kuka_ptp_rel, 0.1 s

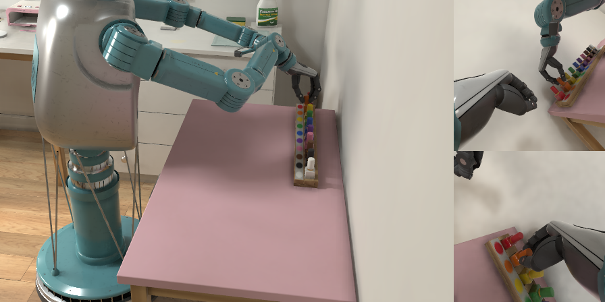R joints 76 15 -62 75 18 -81 53, 697 -128 833, 12 -17 -98, 99 -11 13, 10, tips 15 32 124, 21 59 125, 4 56 125. L joints 87 23 -95 47 7 39 71, 709 47 863, 31 -64 -71, -31 64 -71, 0, tips 14 -43 124, 21 -53 125, 4 -49 125. Torso joints 199. Base. Camera -112 -1529 1560, 31 81 -51, 94 -34 3

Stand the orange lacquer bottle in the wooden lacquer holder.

R: PTP_REL {A1 -0.05, A2 0.15, A3 0.42, A4 -0.30, A5 0.58, A6 0.40, A7 -0.26}
R: GRIP(0.0)
